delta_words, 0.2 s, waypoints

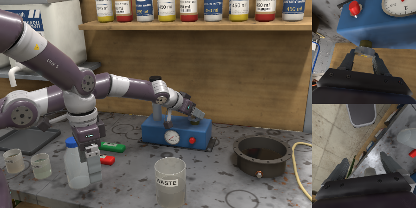R -187 428 677, 0 100 0, -42 0 91, 94. L 125 492 1119, 60 60 52, -66 0 76, 53. Camera 619, -2 37 93, 100 5 0

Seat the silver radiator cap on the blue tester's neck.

R right 1 tipaway 0 L down 3 tipnear 1 cw 15 close 13
